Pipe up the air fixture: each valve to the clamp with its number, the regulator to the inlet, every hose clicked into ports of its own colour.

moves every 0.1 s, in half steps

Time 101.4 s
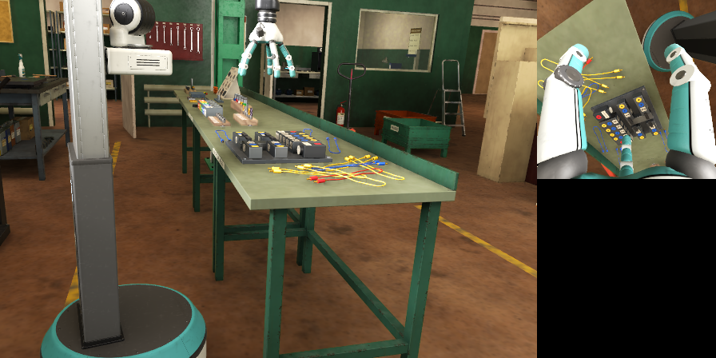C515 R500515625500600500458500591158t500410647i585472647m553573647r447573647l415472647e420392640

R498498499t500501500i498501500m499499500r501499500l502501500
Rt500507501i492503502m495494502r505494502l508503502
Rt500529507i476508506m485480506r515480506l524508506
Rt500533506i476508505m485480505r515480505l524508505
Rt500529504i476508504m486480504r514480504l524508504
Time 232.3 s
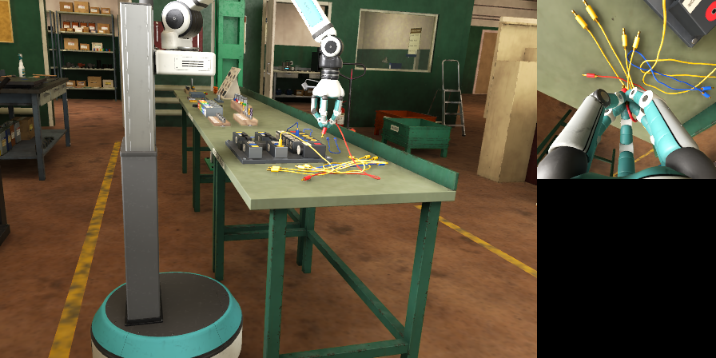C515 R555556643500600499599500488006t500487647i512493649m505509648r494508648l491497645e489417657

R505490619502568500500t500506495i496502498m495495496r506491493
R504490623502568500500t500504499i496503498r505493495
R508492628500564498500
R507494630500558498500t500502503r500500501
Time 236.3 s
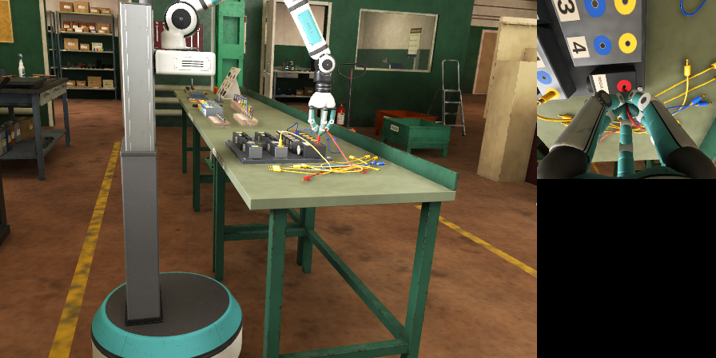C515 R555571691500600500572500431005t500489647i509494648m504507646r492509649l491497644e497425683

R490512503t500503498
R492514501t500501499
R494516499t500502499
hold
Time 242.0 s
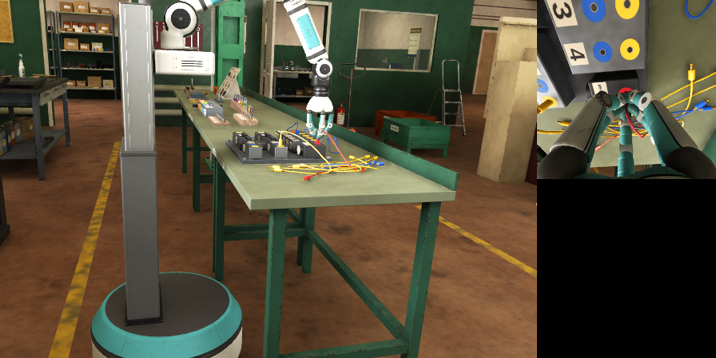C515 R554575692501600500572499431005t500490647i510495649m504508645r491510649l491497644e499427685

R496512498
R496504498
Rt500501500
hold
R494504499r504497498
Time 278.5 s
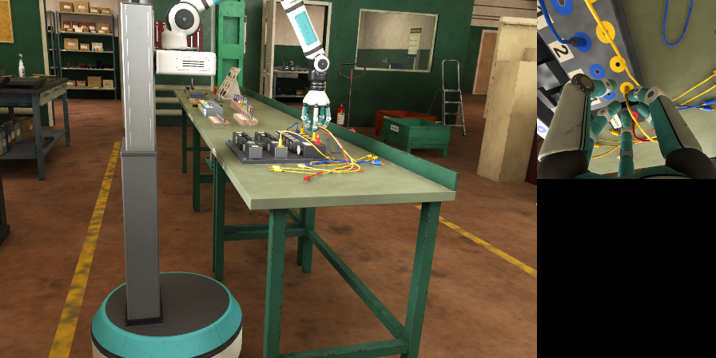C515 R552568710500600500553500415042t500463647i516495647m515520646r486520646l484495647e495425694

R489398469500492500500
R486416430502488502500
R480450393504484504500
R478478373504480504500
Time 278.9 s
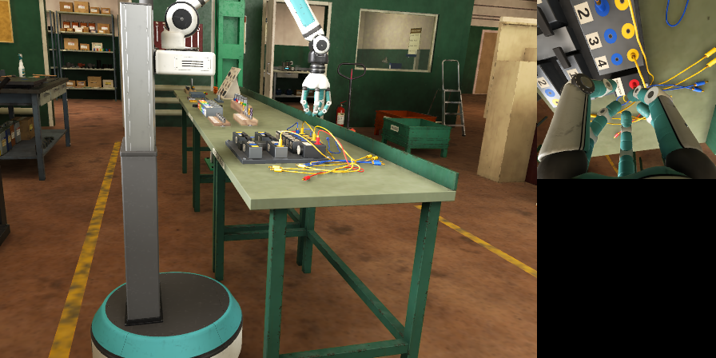C515 R549553693499600502562502421042t500463647i516495647m515520646r486520646l484495647e486412685

R478494371504478502500
R476500371504476502500
R476506372502476504500
R477528381502478504500
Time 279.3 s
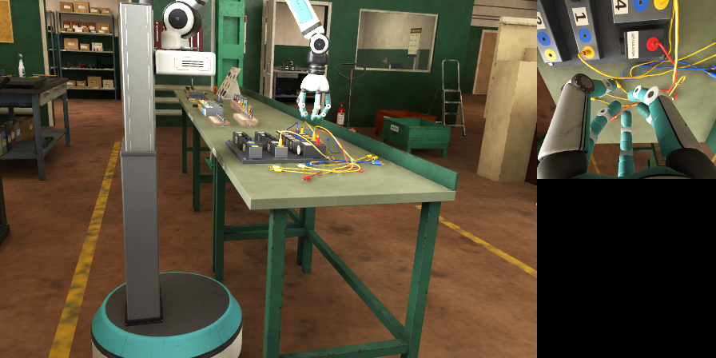C515 R544554665496600504574506433042t500463647i516495647m515520646r486520646l484495647e485410670

R480556397502482504500
R486586430500488502500
R494600465500494500500
R495584489
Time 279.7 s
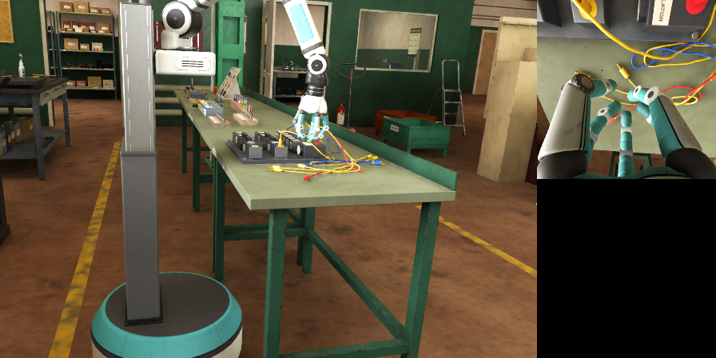C515 R542573652494600506579509439042t500463647i516495647m515520646r486520646l484495647e494421660

R498554500498498500500
R498524502
hold
hold
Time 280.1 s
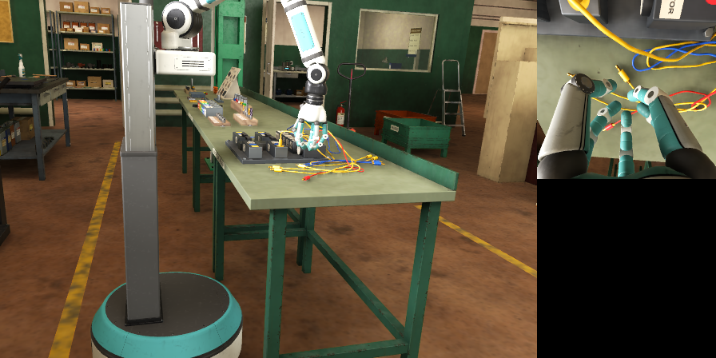C515 R541578652494600505580508440042t500463647i516495647m515520646r486520646l484495647e497426659

hold
R498500500
hold
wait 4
R498498502
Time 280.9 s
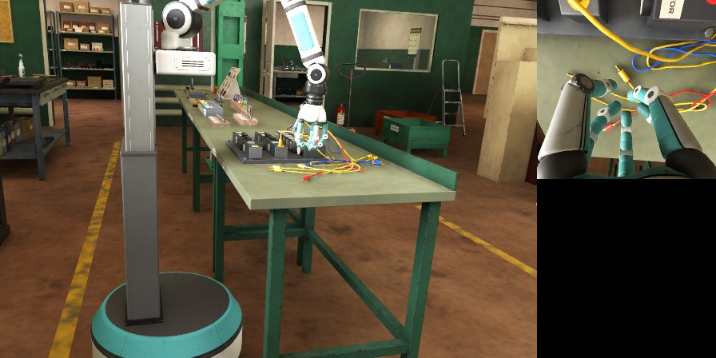C515 R541578652494600505580508440042t500463647i516495647m515520646r486520646l484495647e497426659

hold
hold
hold
R497520506
R495544509
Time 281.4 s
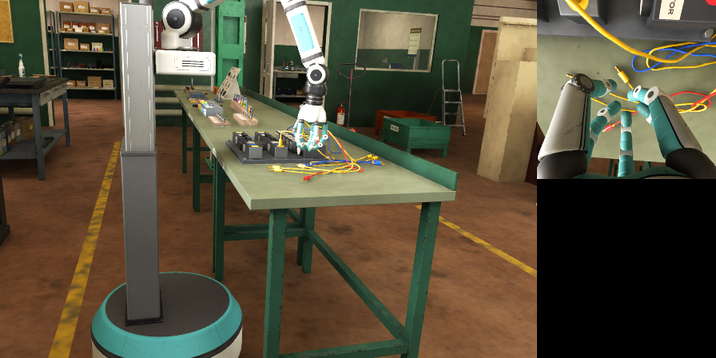C515 R541580653494600505580508440042t500463647i516495647m515520646r486520646l484495647e498427660

R493562511
R493566509
R493550507
R496532504
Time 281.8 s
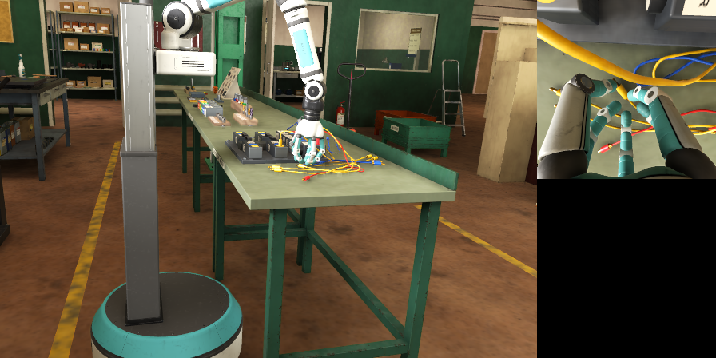C515 R540592655493600505580508440042t500463647i516495647m515520646r486520646l484495647e504437660

R498520500
R498516500
R498508500
hold
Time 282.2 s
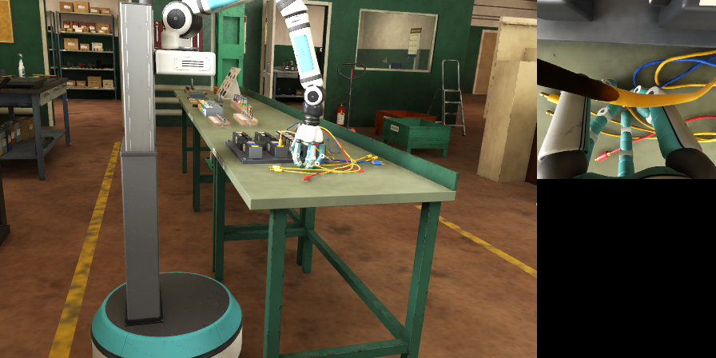C515 R540596655494600505580508440041t500463647i516495647m515520646r486519646l484495647e505440660

Rm499500501
Rt500502499r500501501
Ri497501500l503501500
Rt500502499i496501499m499500501
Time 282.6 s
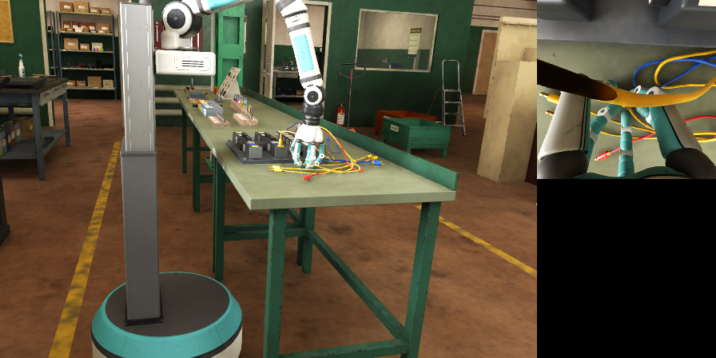C515 R540596655494600505580508440040t500464646i515495647m514519647r486519647l485495647e505440660

Ri496502499l504501500
Ri495502498m500501500l505502498
Ri495502498m500502500r500502500l505502498
Rt500499501i495501498m501503500l506502498
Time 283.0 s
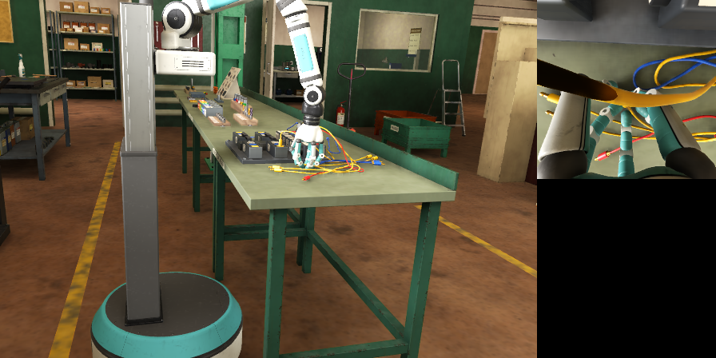C515 R540596655494600505580507440039t500465646i513497647m514519647r486519647l487496647e505440660

Rt500498502m501503500
Rt500497502
hold
R498502500t500497500m500498500r500499500
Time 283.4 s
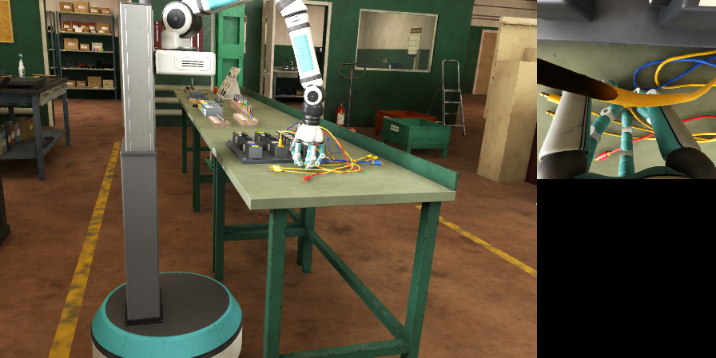C515 R540596655494600505580508440042t500464647i513497647m514521646r486521646l488497647e505440660

Rm500497501r499498501
Rt500497499m500496501r499497501
Rt500498499m500496500
Rt500500499m501497500r499499500
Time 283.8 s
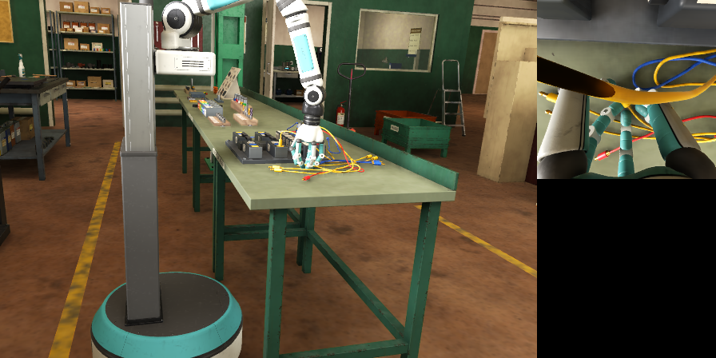C515 R541596655494600505580507440039t500462646i513497647m514517647r486518647l488497647e505440660

R494500501t500501500m502500500r499501500
R494484501498500496500t500501501m502503500r498503500
R496466502495500493500m502506500r498505500
R498460500493500491500m500504500r500502500
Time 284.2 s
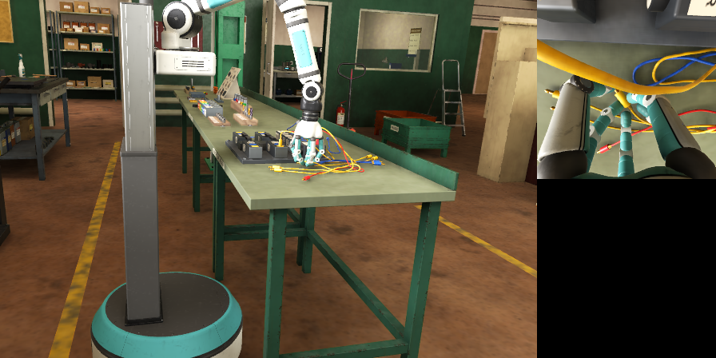C515 R540592655497600502580503440043t500463646i513497647m516520647r484521647l488497647e503436660

R496466502495500493500m499501500r501500500
R498480500
hold
hold
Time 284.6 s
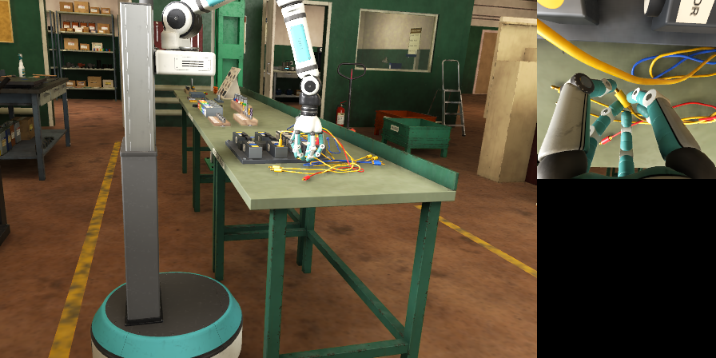C515 R540589655500600500580500440042t500463647i513497647m515520647r485520647l488497647e501432662

hold
hold
Rt500503500m498498500
Rt500511504m495493501r505493501
Rm495493500r505493500
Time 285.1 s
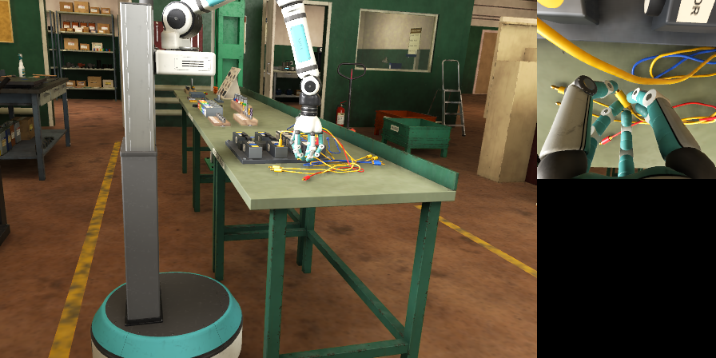C515 R540589655500600500580501440034t500468649i513497647m512517648r487518648l488497647e501432662

Rt500511503m495493500r505493500
Rt500512502m495493500r505493500
Rt500512500m495493499r505493499l505499498
Rt500515498m495493499r505493499
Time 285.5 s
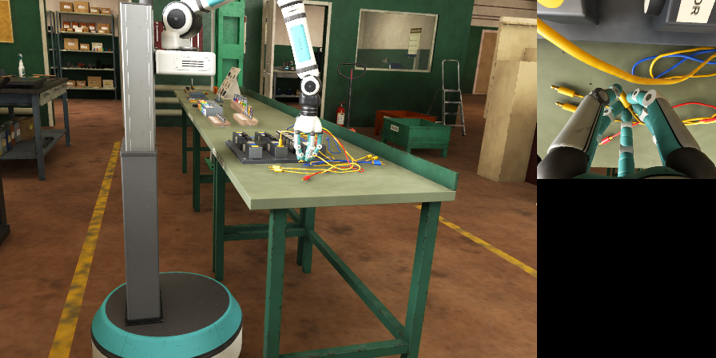C515 R540589655500600500580501440021t500475654i512497647m509512649r491512649l488498647e501432662

Rt500526490m495493499r505492498
Rt500515492m496494497r504494497
Rt500507493m494492495r506492495l503502498
Rt500500496r509488492l503500499
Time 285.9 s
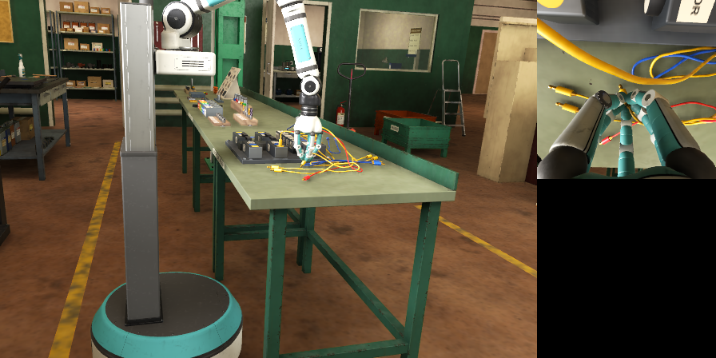C515 R540589655500600500580501440009t500488647i510496646m508510649r492510649l489496647e501432662

Rt500504495m494493495r511486490
Rt500503499m494494496r511486490
Ri497503498m494496496r512486489l503503498
Rt500503500i496503498m494496497
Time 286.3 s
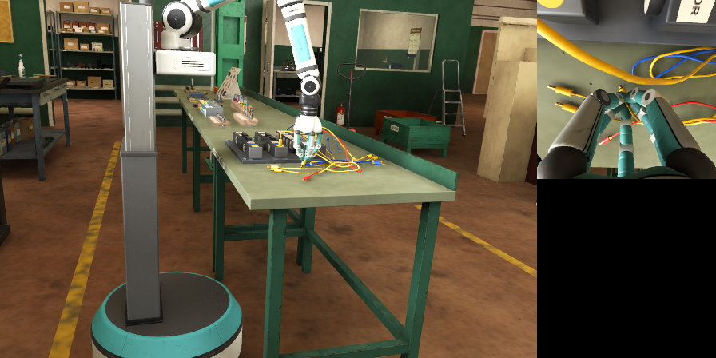C515 R540589655500600500580501440007t500487647i511495646m508509649r494507647l490495647e501432662

Rt500504500r502499499
R498482500t500506499r503498498
R498458500t500508497r504497497
R498426500t500509496r506494495
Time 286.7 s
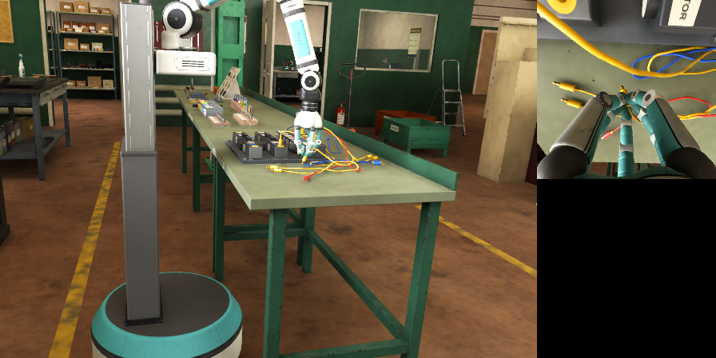C515 R540585655500600500580501440007t500489648i511497646m508510649r493509648l489497647e499429662

R498398500t500509494r507491492
R493380505500502500500t500509493r509489491
R488376513500504500500t500509492r510486489
R474388533500504500500
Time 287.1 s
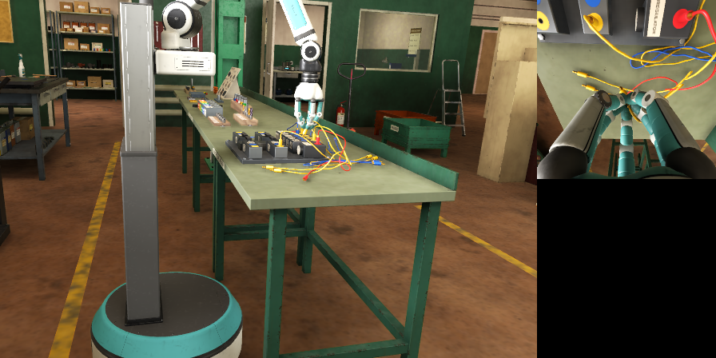C515 R539560657500600500579500439006t500490646i510497646m508510649r494509647l489497647e486411665

R457408558500504500500
R443436580500504500500
R433466595500506502500
R428486601500508502500t500498502r501497499
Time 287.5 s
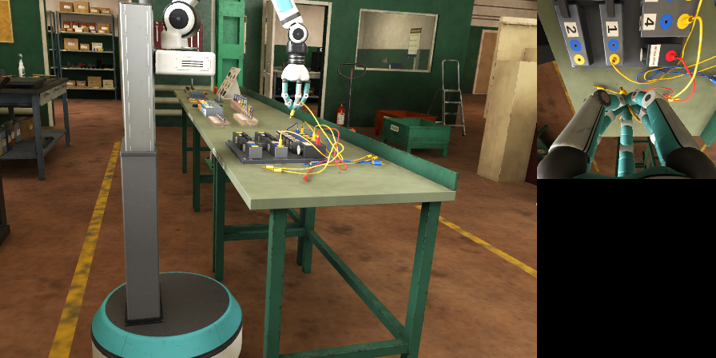C515 R526546676500600499576499435005t500491645i511497646m508510649r495509647l489497646e470399674

R426496600502508500500t500498503r502495499
R426500600502506500500t500499502r503493499
R426500600502506500500r502495499
R426500602502508500500t500503498m497496497r503496497
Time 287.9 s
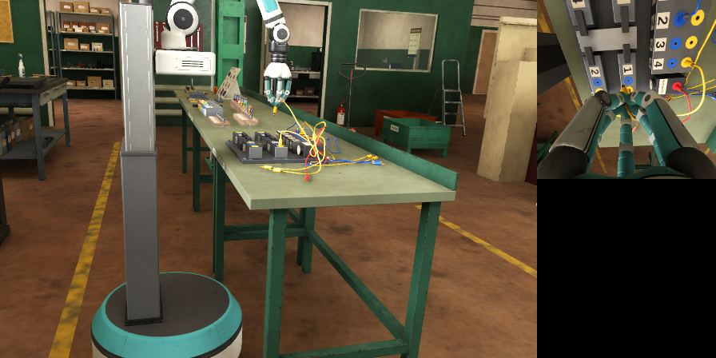C515 R510546698501600499573499431004t500488648i510497646m505508648r494507648l490497646e462395683

R426500602502508500500t500505497m497495497r504496495
R426498602502506500500t500506496i497501498r503498496
R426498600502506502500t500507496r504498496
R426500600502506502500t500508496r505497496
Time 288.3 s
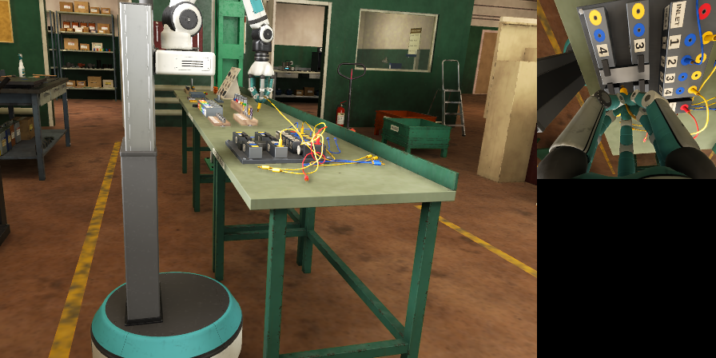C515 R494546721500600499569499428003t500490646i509497645m505508648r495508646l490497646e454393692

R428502603502506500500
R434514601
R445536598
R457562576502502502500
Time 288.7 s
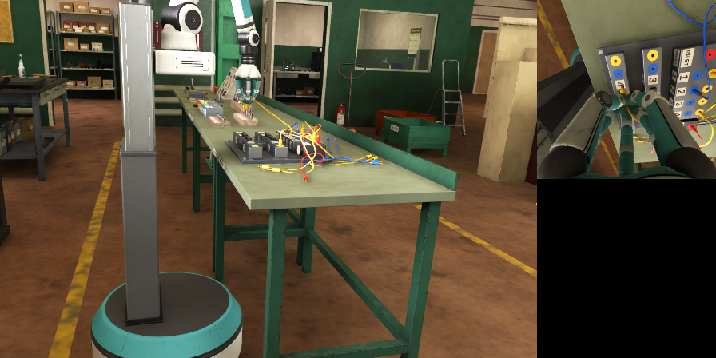C515 R481551742501600499567499426003t500490646i510498645m505508648r495508646l490498646e451396705

R471582543
R482578514
R488556497
R493530491
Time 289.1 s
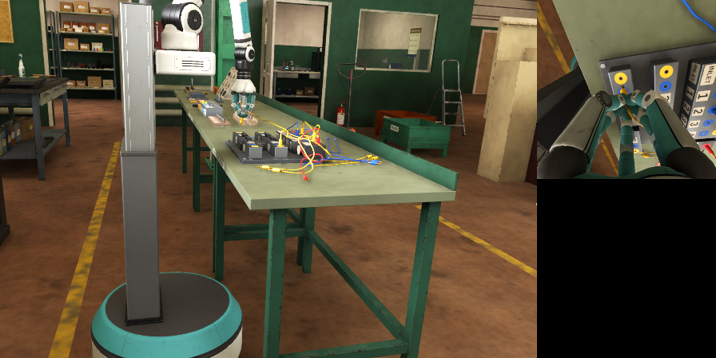C515 R477566745500600499567499426003t500491646i510498645m505508648r495508646l490498646e458406719

hold
hold
hold
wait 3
R498498496
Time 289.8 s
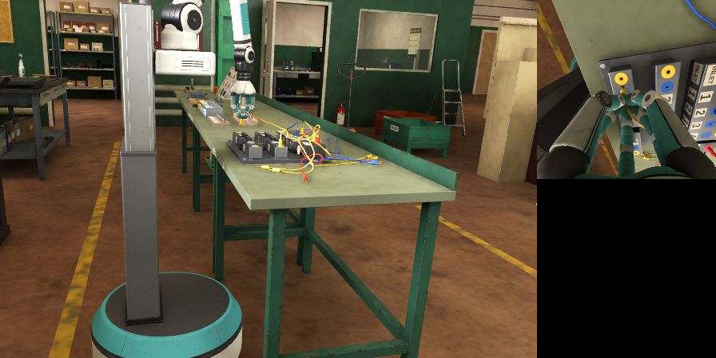C515 R477566745500600500567500426003t500491646i510498645m505508648r495508646l490498646e458407720

hold
hold
R498500500
R495506509
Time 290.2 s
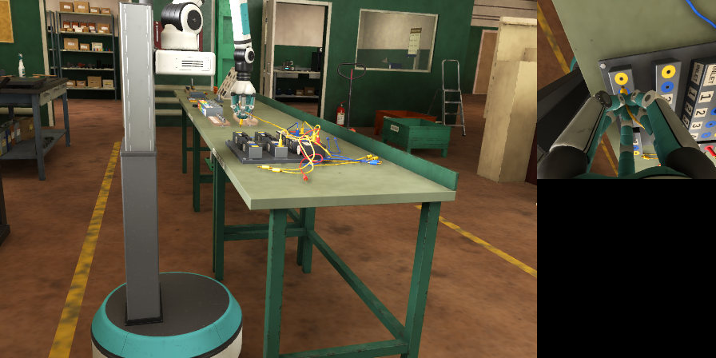C515 R477567745500600500567500426003t500491646i510498645m505508648r495508646l490498646e458407720

R492514517
R493518511
R496516500
R499512492502500500500
